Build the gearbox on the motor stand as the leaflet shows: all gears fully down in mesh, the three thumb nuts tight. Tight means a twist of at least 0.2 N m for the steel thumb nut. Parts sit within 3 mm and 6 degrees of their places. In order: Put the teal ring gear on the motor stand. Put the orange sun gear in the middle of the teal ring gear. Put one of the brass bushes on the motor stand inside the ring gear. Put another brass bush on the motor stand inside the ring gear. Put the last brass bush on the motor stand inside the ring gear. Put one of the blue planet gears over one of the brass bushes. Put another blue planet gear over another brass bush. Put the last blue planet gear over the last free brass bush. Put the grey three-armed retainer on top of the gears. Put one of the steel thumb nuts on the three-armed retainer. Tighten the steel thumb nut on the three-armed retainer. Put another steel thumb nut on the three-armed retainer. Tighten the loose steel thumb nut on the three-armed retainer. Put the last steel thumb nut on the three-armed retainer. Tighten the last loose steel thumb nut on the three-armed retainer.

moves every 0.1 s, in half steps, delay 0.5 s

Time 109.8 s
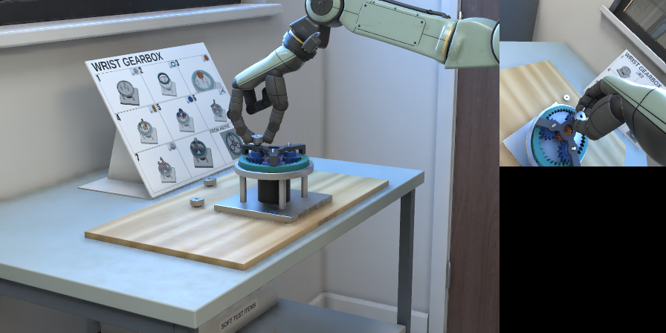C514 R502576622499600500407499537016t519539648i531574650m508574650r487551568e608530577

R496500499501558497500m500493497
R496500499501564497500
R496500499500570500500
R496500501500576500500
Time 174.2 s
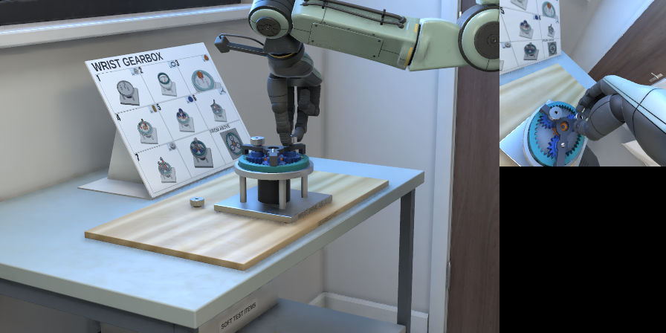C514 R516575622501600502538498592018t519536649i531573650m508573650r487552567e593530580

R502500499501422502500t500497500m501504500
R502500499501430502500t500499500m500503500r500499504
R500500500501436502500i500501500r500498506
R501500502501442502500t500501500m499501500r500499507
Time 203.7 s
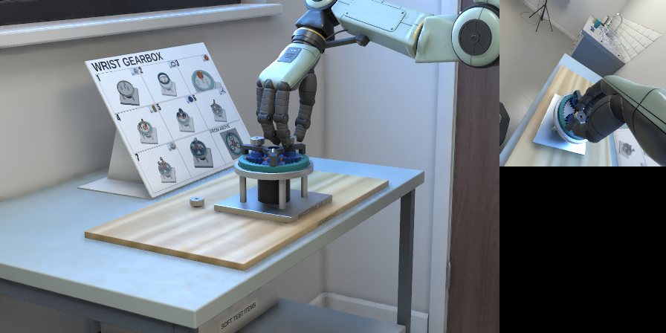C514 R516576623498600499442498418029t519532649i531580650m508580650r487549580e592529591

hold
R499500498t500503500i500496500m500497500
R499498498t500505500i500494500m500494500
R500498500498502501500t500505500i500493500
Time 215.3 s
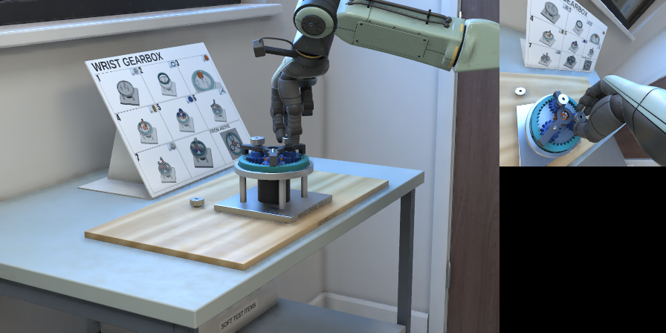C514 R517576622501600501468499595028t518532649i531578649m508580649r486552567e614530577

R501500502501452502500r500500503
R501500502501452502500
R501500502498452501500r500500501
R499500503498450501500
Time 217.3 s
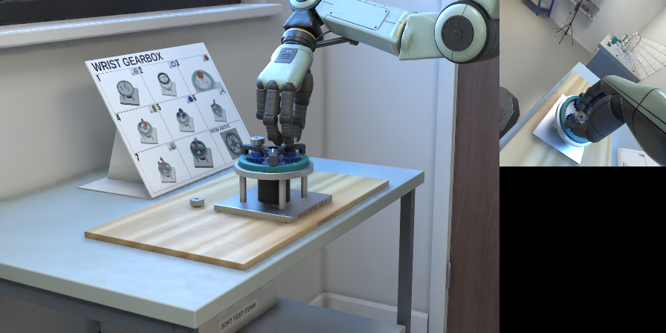C514 R516576623499600498457498410028t519532649i531580650m508580649r487548579e588528595

R497498499t500505500i500495500m500496500
Rt500505500m500496500
R502500499502504499500t500504500i500495500m500496500
R502500499502512499500t500501500i500499500m500501500
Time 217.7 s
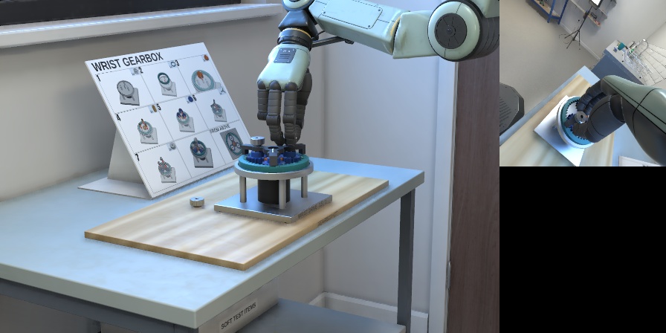C514 R517576622499600498459498409028t519532649i531580650m508580649r487548579e587528595

R500500500500524500500t501510497i499495498m500496498r500500498
R500500500500556500500t503520493i498491497m499491496r500500496
R502500499500586500500t503521493
R501500497501594502500t502516495i499492498m499494498r500500496
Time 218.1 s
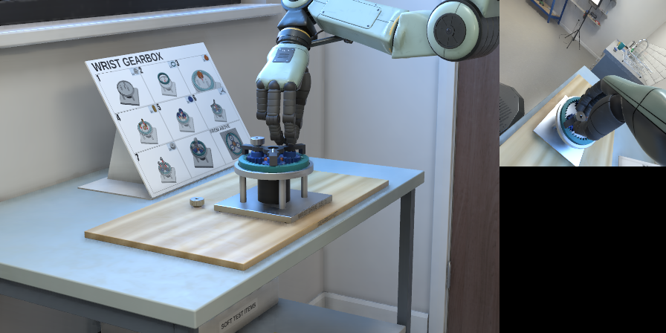C514 R517576622500600499458499409020t519536649i531576650m508576650r487548579e588528595

R501500496501588502500t502518494i498490497m500493498r500500497
R499498496503582501500t503520493i498489496m500492497r500500497
R499500498503576501500r500501497
R499500498503568501500m500493497r500501497
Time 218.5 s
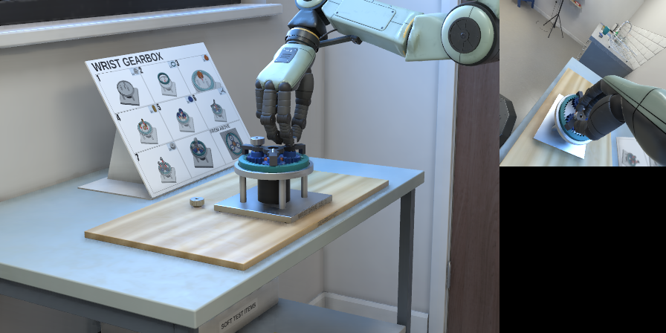C514 R517576623500600499426499433016t519539648i531575650m508574649r487548576e596530587

R499498498503560501500i498490497r500501497
R499498498501556502500r500501497
R497500499501554502500
R497500499502552499500
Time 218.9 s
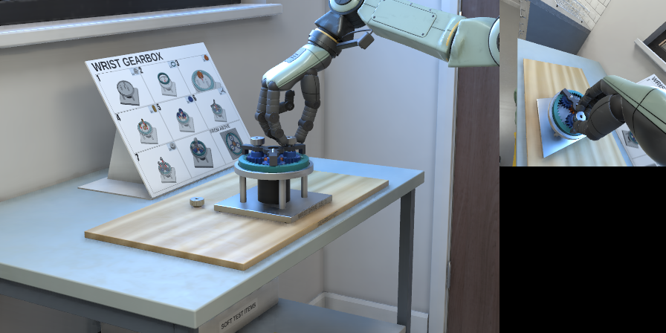C514 R517576622499600499400499490016t519539648i531574649m508573649r487549572e610530574

R497500499502550499500r500502499
R497500499502548499500
R497500499502550499500
R497500499502552499500
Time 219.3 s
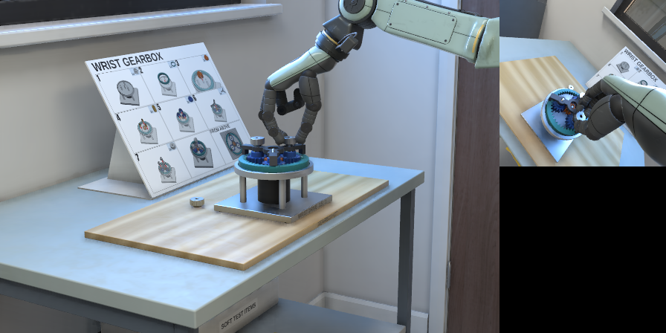C514 R517576622499600500406499534016t519539648i531575650m508573649r487550569e619529570

R496498499503552501500
R496498501500554500500
R496500501500560500500
R496500501502566499500
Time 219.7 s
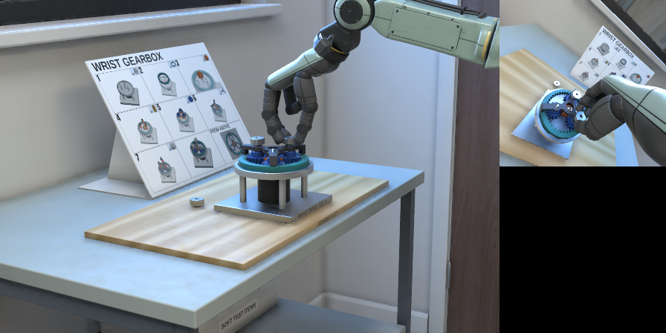C514 R517576622500600501425499566016t519539648i531575650m508573649r487552567e622529572

R496500501501574497500
R496500501499582498500
R496500501499580498500
R496498501499570498500
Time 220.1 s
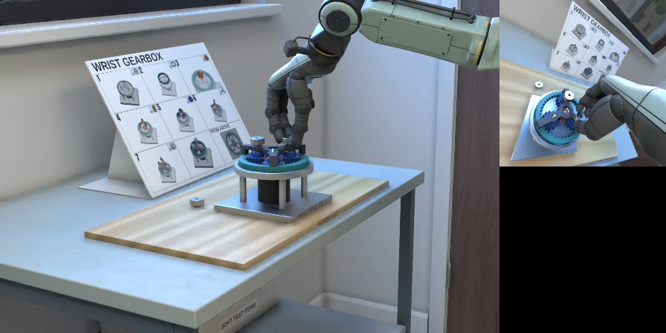C514 R517576622499600501459498591016t519539648i531575650m508573649r487552567e617530576

R497498503499552498500
R497498503499526498500
hold
hold
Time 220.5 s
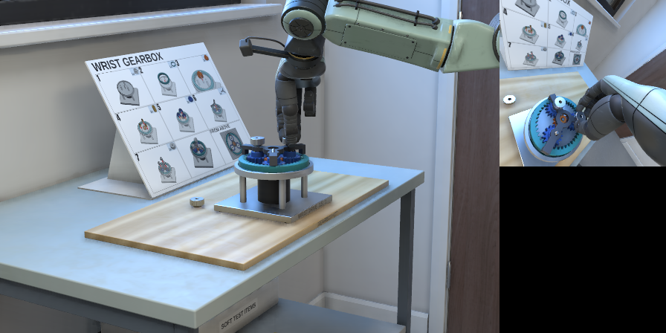C514 R517576621500600502516498599016t519539648i531575650m508573649r487552567e601530579

R499500503t502512497i499494498m500496499
R499500503499496498500t500502500i500499500m500499500
R499500503499488498500t500499500i500501500m500501500
R499500503500474500500
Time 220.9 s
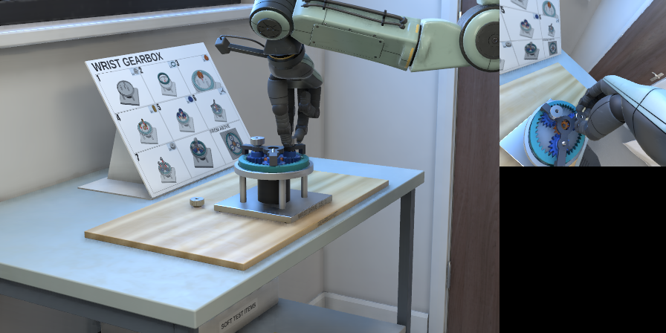C514 R516576622500600502539498592016t518539648i530574650m508573649r487552567e593530580

R500500500500446500500i500501500m500501500
R502500499500420500500t500500499i500502500m500501500
R504500499500416500500t500498500i500503500m500503500
R504500499500420500500i500503500m500503500
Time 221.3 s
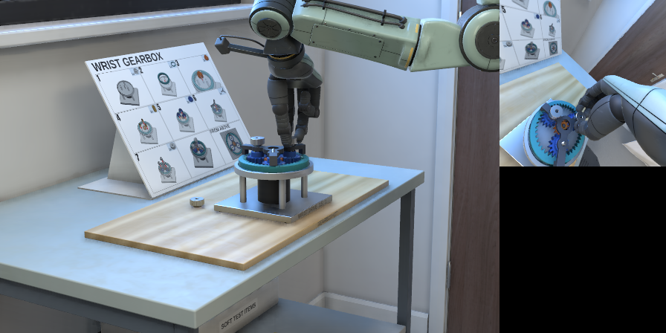C514 R516576622501600502535498594019t518537649i531575650m507574649r487552567e594530580

R503500501501426502500
R501500502501434502500t500498500r500498504
R500500500499442503500t501498500i500501500m501501500r500497507
R502500499499446503500r500497508
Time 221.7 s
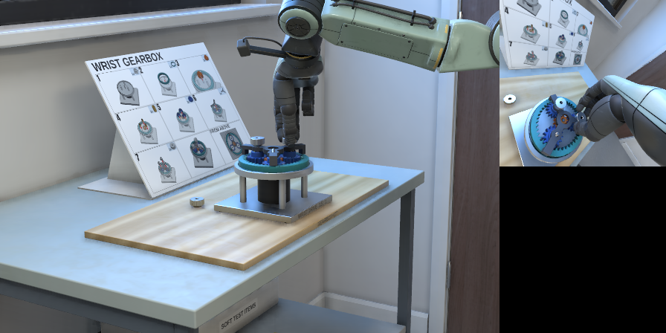C514 R516576622501600501485499599022t518535648i531577650m507576649r487552567e609530578

R503500501501448502500m500502500r500499507
R503502501500450500500r500500505
R500500500500452500500r500500503
R498500501498452501500
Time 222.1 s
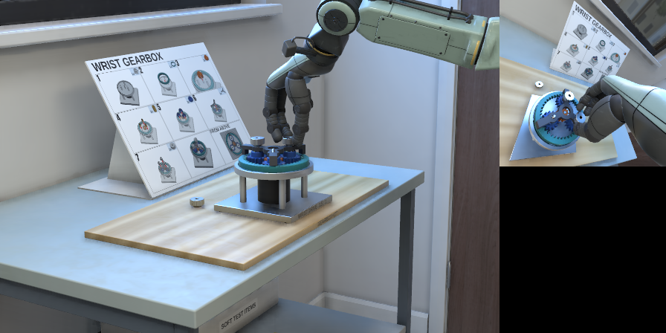C514 R516576622500600501439499579027t518533648i531579650m508578649r487550571e620529574

R501500502498450501500r500500501
R501500502500448500500
R501500502500446500500
R501500502498444501500
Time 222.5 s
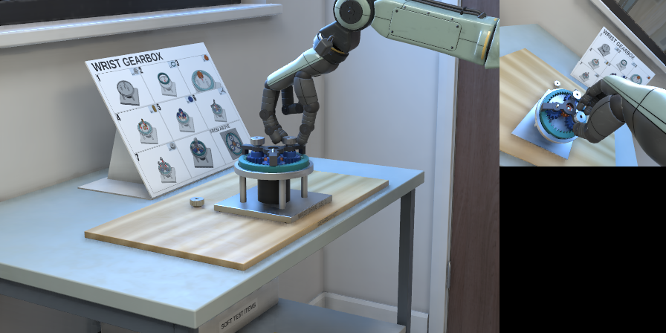C514 R517576622500600501413499550028t519533648i531580650m508580649r487549579e621529570

R501500502498440501500
R501500502500432500500
R499500503499424498500
R499502503499416496500
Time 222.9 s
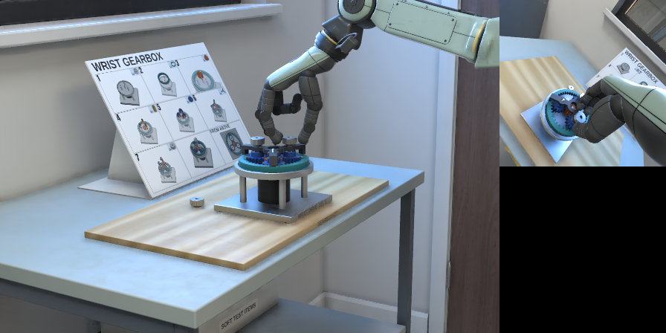C514 R517576622499600501401499512028t519533648i531580650m508580649r487549580e616530571

R499502503499408496500
R498500501497410499500
R498498501497424499500
R500498500499446496500
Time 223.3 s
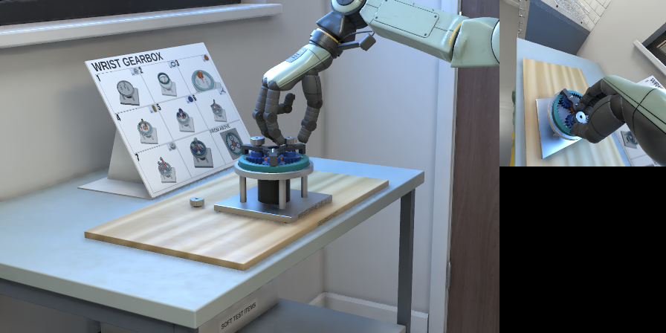C514 R517576622498600500407498462028t519533648i531580650m508580649r487549580e605530579

R502498499499472496500
R502500499
hold
hold
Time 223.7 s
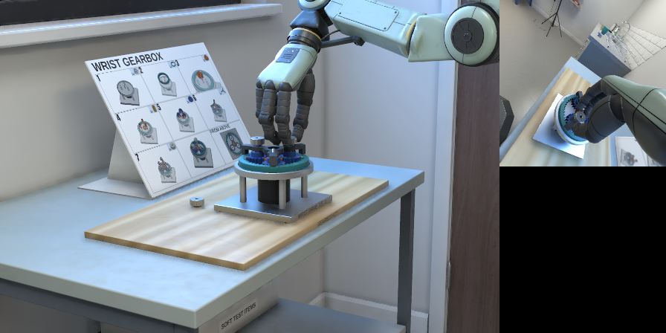C514 R516576623498600499449498414028t519533648i531580650m508580649r487549580e590528593

Rt500501500i500498500m501499500
R500502500502502499500t500505500i500495500m501495500
Rt500508500i500491500m500492500
R502500499500504500500t500509500i500496500m500491500
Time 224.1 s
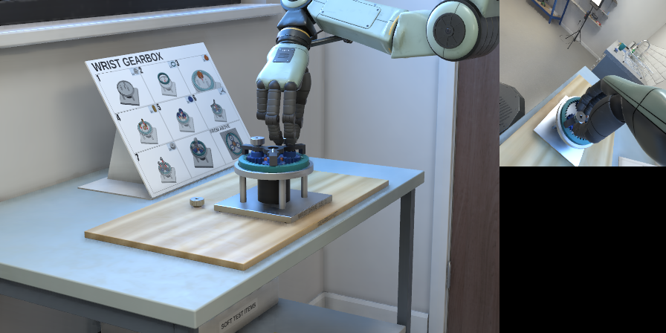C514 R517576622500600498460498408028t519533648i531580650m508580649r487549580e587527596

R500500500501512502500t500499500i500499500m500501500
R500500500501524502500t501508497i499496498m500497498r500500499
R502500499500556500500t503519494i498490497m499493496r500500496
R502500499500584500500t504526490i498487495m499488495
R501500497501592502500m499490496r500500496
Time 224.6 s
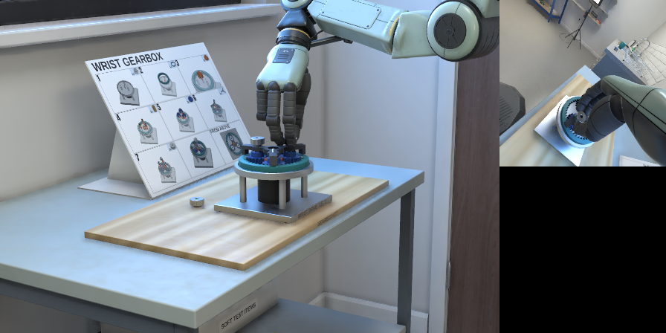C514 R517576622500600499459499409020t519537649i531575650m508576650r487549580e587528595

R499500498501590502500t504525491i498486495m500489495r500500497
R499498498501582502500m500489496r500500497
R499498498503574501500r500501497
R499500498503566501500r500501497
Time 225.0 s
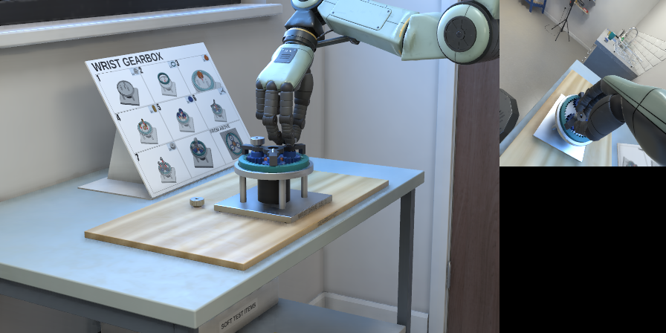C514 R517576622500600499432499426017t519539648i531574650m508574649r487549577e597530587

R499500498503560501500
R499500498503558501500i497487496r500501497
R497500499503554501500
R497500499500550500500
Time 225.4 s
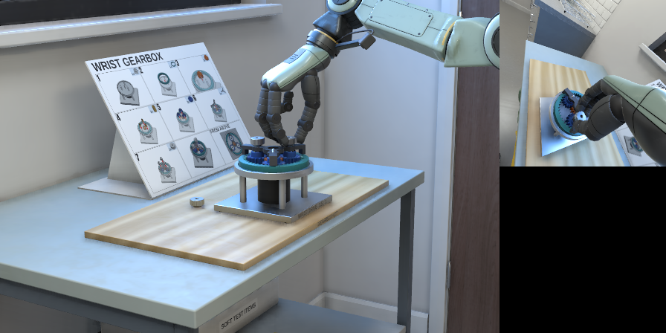C514 R517576622499600499401499483016t518539648i532574649m508574649r487549573e610530574

R498500501500550500500t505525491r500501498
R498500501502550499500
R497500499502550499500
R498500501500550500500
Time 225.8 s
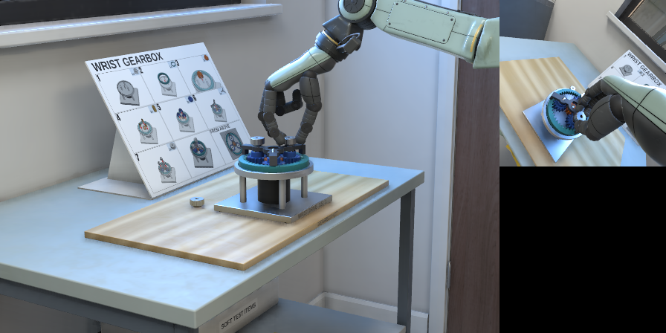C514 R517576622499600501404499528015t518539648i532573649m508574649r487550569e619529570

R498500501501552502500
R498500501502554499500
R498500501501558497500
R496500501499566498500
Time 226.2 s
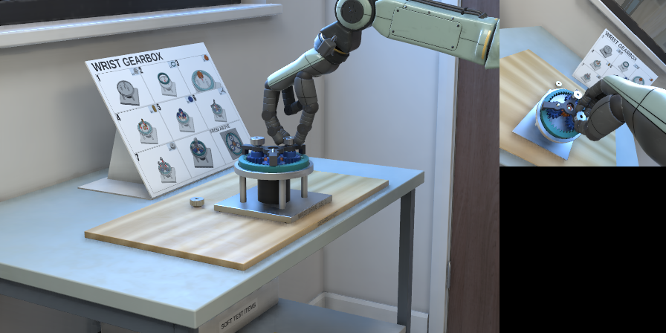C514 R517576622499600501422499562015t518539648i531573650m508574649r486551567e622529572

R496500501500572500500
R498500501499580498500t507525491
R499500503499582498500
R499500503499572498500
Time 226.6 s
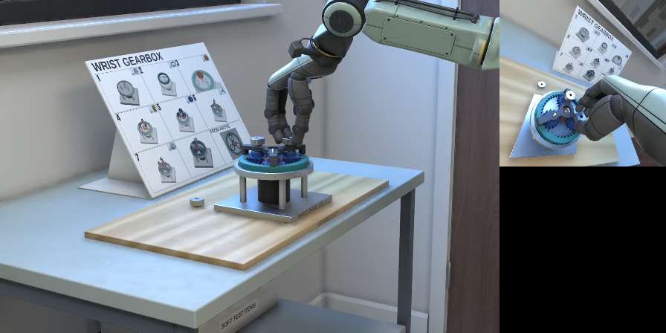C514 R517576622499600502453498588015t518539648i531573650m508574649r487552567e617530576

R499500503499554496500
R501500502499528496500t511526491m499488495
hold
R503500501497502499500
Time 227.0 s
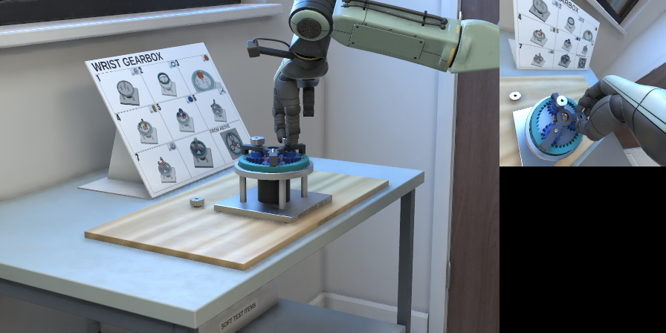C514 R516576622499600502507498600015t517539648i531572649m508574649r487552567e601530579

Rt514526491m499487494
hold
Rt509517495i498493497m499491496
Rt501504499i499498499m500498499
